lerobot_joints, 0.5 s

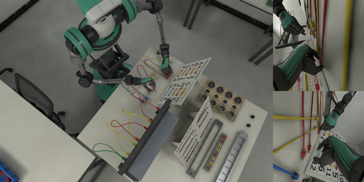R joints 21 19 -38 106 33 -41 -77, 522 33 50, 80 10 -59, -11 99 1, 16, tips 15 25 125, 15 68 125, 6 44 74, -10 40 66, -21 39 59. L joints 20 66 -45 107 61 -7 -72, 524 244 11, 81 10 -57, -13 99 0, 11, tips 15 -28 124, 15 -66 125, 6 -43 74, -10 -40 66, -21 -39 59. Torso joints 228. Base. Camera 796 -414 1310, -26 25 -93, 70 71 0
{"right_j1.pos": 21.2, "right_j2.pos": 19.1, "right_j3.pos": -38.4, "right_j4.pos": 105.9, "right_j5.pos": 33.4, "right_j6.pos": -41.5, "right_j7.pos": -76.8, "right_grip.pos": 16, "right_thumb_x.pos": 15.0, "right_thumb_y.pos": 25.3, "right_thumb_z.pos": 124.6, "right_index_x.pos": 15.4, "right_index_y.pos": 68.1, "right_index_z.pos": 125.3, "right_middle_x.pos": 6.2, "right_middle_y.pos": 43.6, "right_middle_z.pos": 74.3, "right_ring_x.pos": -9.6, "right_ring_y.pos": 40.2, "right_ring_z.pos": 66.1, "right_little_x.pos": -21.1, "right_little_y.pos": 39.1, "right_little_z.pos": 59.4, "left_j1.pos": 20.4, "left_j2.pos": 66.3, "left_j3.pos": -45.1, "left_j4.pos": 106.6, "left_j5.pos": 60.9, "left_j6.pos": -6.6, "left_j7.pos": -71.8, "left_grip.pos": 12, "left_thumb_x.pos": 14.8, "left_thumb_y.pos": -28.3, "left_thumb_z.pos": 124.0, "left_index_x.pos": 15.1, "left_index_y.pos": -66.3, "left_index_z.pos": 125.5, "left_middle_x.pos": 5.8, "left_middle_y.pos": -43.1, "left_middle_z.pos": 74.5, "left_ring_x.pos": -9.7, "left_ring_y.pos": -40.4, "left_ring_z.pos": 66.2, "left_little_x.pos": -21.4, "left_little_y.pos": -39.1, "left_little_z.pos": 59.3, "t1.pos": 228.5, "forward.pos": 0.0, "left.pos": 0.0, "turn_left.pos": 0.0}

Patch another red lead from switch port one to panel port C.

{"right_j1.pos": 21.2, "right_j2.pos": 19.1, "right_j3.pos": -38.4, "right_j4.pos": 105.9, "right_j5.pos": 33.4, "right_j6.pos": -41.5, "right_j7.pos": -76.8, "right_grip.pos": 16, "right_thumb_x.pos": 15.2, "right_thumb_y.pos": 25.7, "right_thumb_z.pos": 124.6, "right_index_x.pos": 15.3, "right_index_y.pos": 68.3, "right_index_z.pos": 125.3, "right_middle_x.pos": 5.8, "right_middle_y.pos": 43.7, "right_middle_z.pos": 73.6, "right_ring_x.pos": -9.7, "right_ring_y.pos": 40.8, "right_ring_z.pos": 65.7, "right_little_x.pos": -20.6, "right_little_y.pos": 38.8, "right_little_z.pos": 59.4, "left_j1.pos": 20.5, "left_j2.pos": 66.4, "left_j3.pos": -45.3, "left_j4.pos": 106.5, "left_j5.pos": 61.1, "left_j6.pos": -6.6, "left_j7.pos": -71.8, "left_grip.pos": 2, "left_thumb_x.pos": 14.8, "left_thumb_y.pos": -33.8, "left_thumb_z.pos": 125.0, "left_index_x.pos": 16.1, "left_index_y.pos": -57.1, "left_index_z.pos": 125.8, "left_middle_x.pos": 6.2, "left_middle_y.pos": -43.3, "left_middle_z.pos": 74.0, "left_ring_x.pos": -9.8, "left_ring_y.pos": -40.5, "left_ring_z.pos": 65.7, "left_little_x.pos": -21.2, "left_little_y.pos": -39.2, "left_little_z.pos": 59.3, "t1.pos": 228.5, "forward.pos": 0.0, "left.pos": 0.0, "turn_left.pos": 0.0}
